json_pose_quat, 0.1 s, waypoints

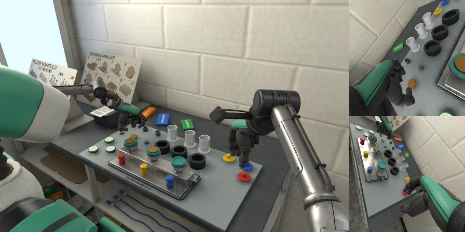R 494 -259 185, 1 0 -100, 75 66 0, 34, tips 15 22 124, 24 71 126, 6 72 125, -10 40 66, -22 39 60. L 594 236 54, -1 0 -100, -88 47 1, 26, tips 16 -18 106, 16 -75 108, 6 -43 74, -10 -40 66, -21 -39 60. Base. Camera -7 -434 564, 71 54 -45, 59 -81 -2
{"right": {"position": [0.494, -0.259, 0.185], "rotation": [0.003, 0.410, 0.912, 0.000], "gripper": 0.034, "thumb": [0.015, 0.022, 0.124], "index": [0.024, 0.071, 0.126], "middle": [0.006, 0.072, 0.125], "ring": [-0.010, 0.040, 0.066], "little": [-0.022, 0.039, 0.060]}, "left": {"position": [0.594, 0.236, 0.054], "rotation": [0.002, 0.514, -0.858, -0.003], "gripper": 0.026, "thumb": [0.016, -0.018, 0.106], "index": [0.016, -0.075, 0.108], "middle": [0.006, -0.043, 0.074], "ring": [-0.010, -0.040, 0.066], "little": [-0.021, -0.039, 0.060]}, "base": [0.000, 0.000, 0.000]}

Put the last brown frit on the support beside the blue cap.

{"right": {"position": [0.493, -0.259, 0.186], "thumb": [0.015, 0.023, 0.124], "index": [0.024, 0.071, 0.125], "middle": [0.006, 0.071, 0.125], "little": [-0.021, 0.040, 0.059]}, "left": {"position": [0.598, 0.240, 0.044], "rotation": [0.001, 0.514, -0.858, 0.003], "gripper": 0.027, "middle": [0.007, -0.043, 0.073], "ring": [-0.010, -0.040, 0.065]}}
